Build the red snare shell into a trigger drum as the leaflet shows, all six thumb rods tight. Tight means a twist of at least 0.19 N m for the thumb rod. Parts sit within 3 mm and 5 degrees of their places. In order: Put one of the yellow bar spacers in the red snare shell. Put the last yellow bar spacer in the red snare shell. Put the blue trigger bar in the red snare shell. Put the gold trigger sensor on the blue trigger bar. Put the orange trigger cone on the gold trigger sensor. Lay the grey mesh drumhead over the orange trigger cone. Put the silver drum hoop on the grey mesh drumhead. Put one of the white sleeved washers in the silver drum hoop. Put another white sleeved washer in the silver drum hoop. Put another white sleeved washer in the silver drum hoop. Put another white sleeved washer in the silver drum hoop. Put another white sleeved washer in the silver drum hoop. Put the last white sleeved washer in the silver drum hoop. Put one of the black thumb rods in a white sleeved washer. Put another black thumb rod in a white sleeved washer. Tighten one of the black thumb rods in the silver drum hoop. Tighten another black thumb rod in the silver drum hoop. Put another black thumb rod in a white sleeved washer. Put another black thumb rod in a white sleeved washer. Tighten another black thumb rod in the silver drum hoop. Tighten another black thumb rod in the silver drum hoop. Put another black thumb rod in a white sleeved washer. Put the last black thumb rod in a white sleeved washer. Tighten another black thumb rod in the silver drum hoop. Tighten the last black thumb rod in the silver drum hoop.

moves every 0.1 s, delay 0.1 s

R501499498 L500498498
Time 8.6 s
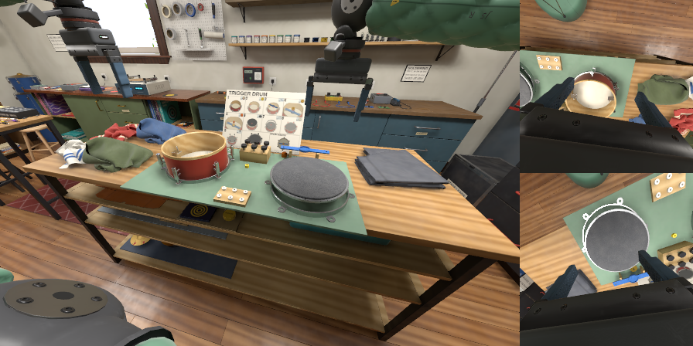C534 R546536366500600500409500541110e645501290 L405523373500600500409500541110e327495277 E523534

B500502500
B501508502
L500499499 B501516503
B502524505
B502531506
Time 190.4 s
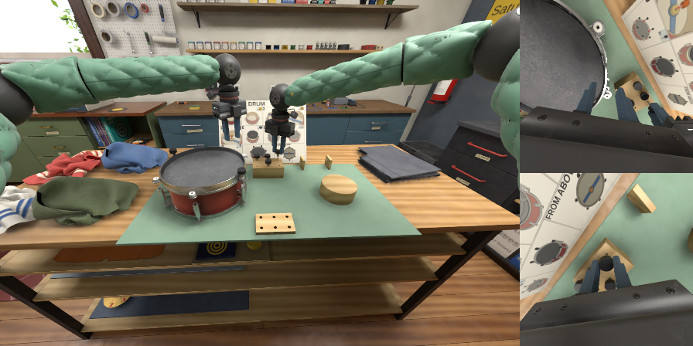C533 R520582419500600500582500442024e610493335 L475562406500600499575500566035e368514339 E501532

R518471490500492500500 L502499499
R529476485500487500500 L507504503500497500500
R537479481500483500500e530502484 L514509507500493500500
R540481480500482500500e532504483 L524517513501488501500
R536483481499483500500e529506485 L531523517501485501500
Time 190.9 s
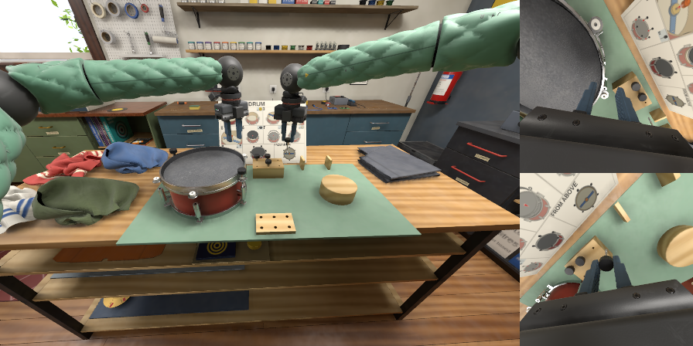C533 R531567414500600500591500458024e621489326 L478564407500600499572500570035e371515341 E501532

R526489486499487500500e520507491 L534528519500484500500
R516493491500492500500 L532529519500484499500
R507495495500496500500 L526525516500486500500
L518517511501490500500
L510510505501494500500
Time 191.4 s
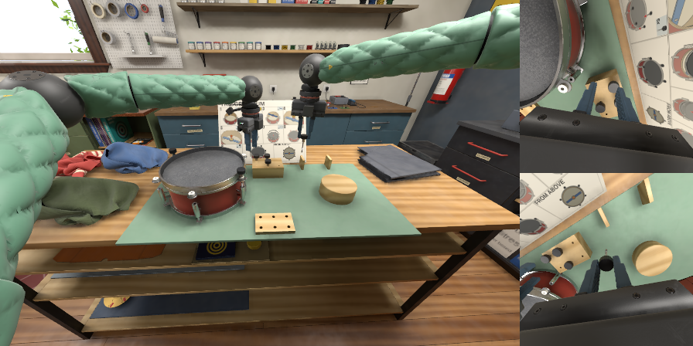C533 R542562408500600500597500477024e632489318 L493578417500600499550501586035e385519350 E501532

L505504502
L502501500500499499500e508504505
L501501500
hold
hold
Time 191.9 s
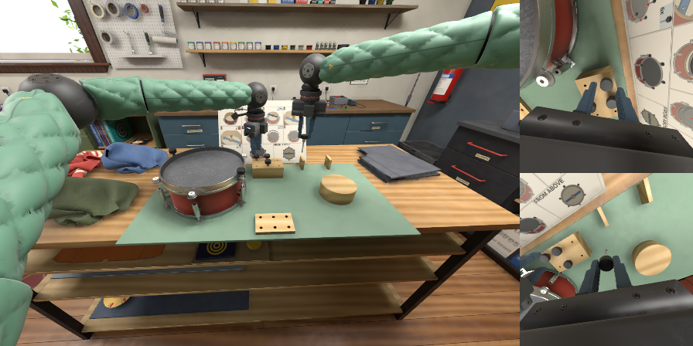C533 R542562407500600500597500477024e632489319 L497582419500600499545500589035e389520352 E501532

hold
hold
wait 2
L498499499
R498498499
hold
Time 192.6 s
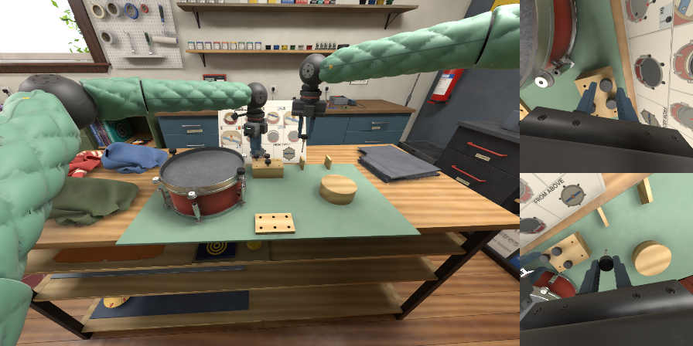C533 R542562408500600500597500477024e632489319 L497582419500600500545500589035e389520352 E501532

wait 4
L499498499
hold
hold
L499505498
L500511498
L500514498
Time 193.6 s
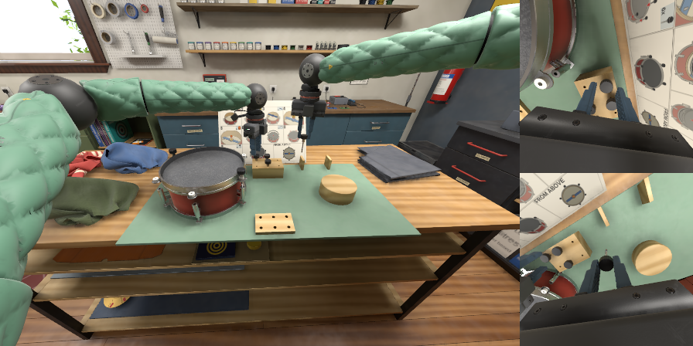C533 R542562408500600500597500477024e632489319 L497584419500600500545500589035e389520352 E501532

L500512499
L499506499
hold
hold
L500498499501499500465
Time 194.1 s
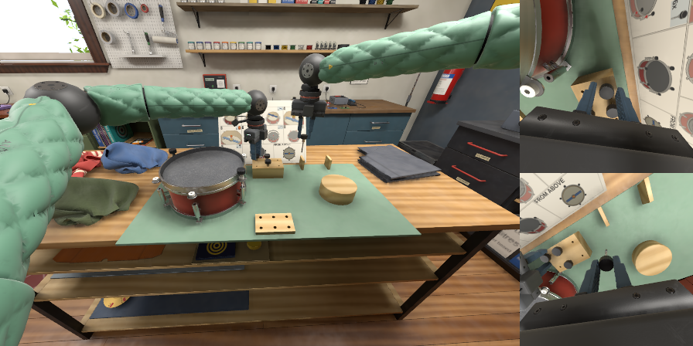C533 R542562407500600500597500477024e632489319 L497588419500600499545500589035e388523353 E501532

hold
L499499499500500500500
L499499499
hold
hold
L499490499
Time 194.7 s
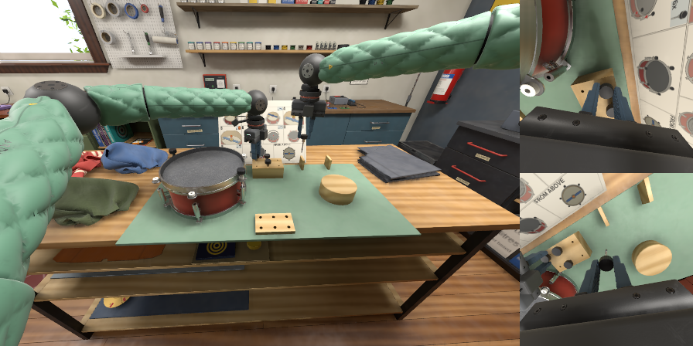C533 R542562408500600500597500477024e632489319 L497588419500600500545500589025e388523353 E501532

L499480499e507494501
L499468499e507488499
L499462497e506488498
L493460493500497500500e500488496
R498499499 L485462488500493500500e492487492
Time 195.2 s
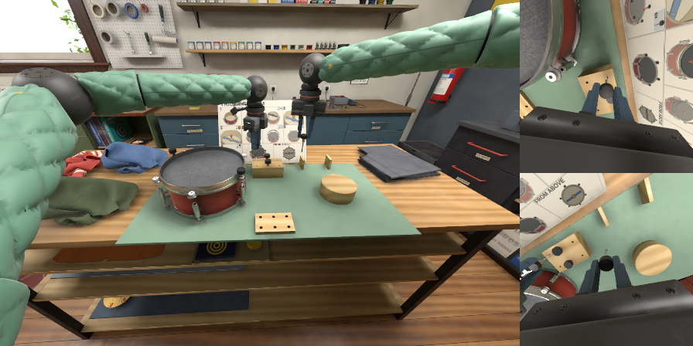C533 R542562407500600500597500477024e632489318 L497575418500600500544500590025e389517351 E501532

R491498498500497500500 L476462481500489500500e483486487
R483496496500494500500 L470463476500486500500e477486483
R471494494500489499500 L464466472500484500500e471488479
R462492493501486499500 L461472470500483500500e468490477
R455492492501483500500 L459482468499482500500e466495476
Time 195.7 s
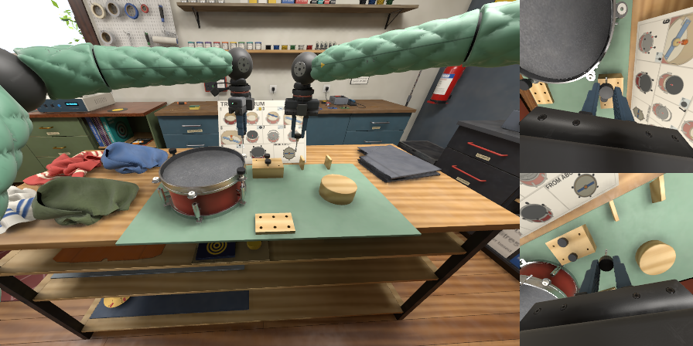C533 R533561406500600500599500488024e628489321 L482557407500600501522499597025e376507341 E501532

R453492491500482501500 L459491467499481500500e465499476
R452493491500482500500 L459496467500480500500e464503474
R453492491500482500500 L459498467500480500500e464505473
R453491491500482500500 L459499466499481500500e465506472
R454491491500482501500 L460499466499481500500e466507471
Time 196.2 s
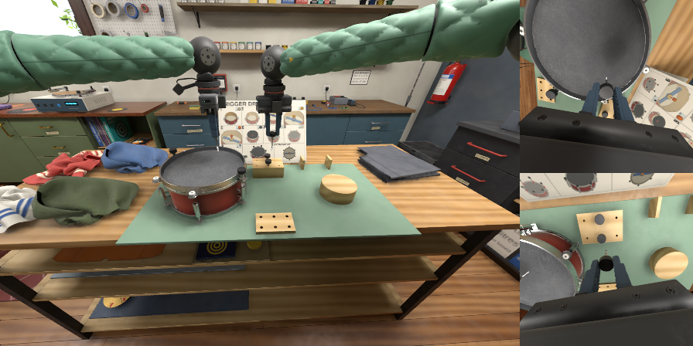C533 R509557403500600500598500520024e614487329 L461554391500600501488499599025e356506325 E501532

R456494491500482501500 L461498466499481501500e467508470
R460495492500483501500 L461498467499481501500e469510469
R468497494500487500500 L461498467500481501500e468511466
R477500495500491500500 L460499467500481500500e468514465
R487502496500494500500 L461498467500481500500e470516465
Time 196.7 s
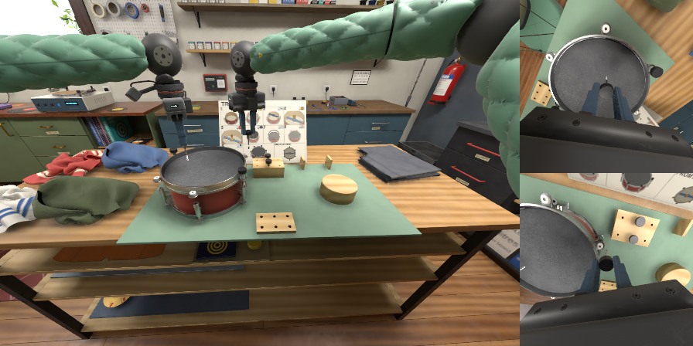C533 R489555400500600500588500547024e600487336 L440554375500600500455500589025e337509307 E501532

R494502498 L464500469499482500500e473517467
R499502499500499501500 L471502474499485501500
R500501499 L479503481500489501500
L488504489500494501500
L493504493500496500500
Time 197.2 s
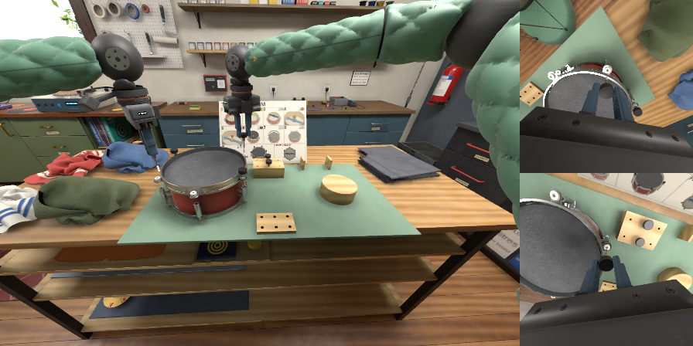C533 R486557399500600500586500551024e597488338 L424556362500600500433499574025e324517290 E501532

L498503496
L500501498
L501499499
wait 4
R503499499 L503499499
hold
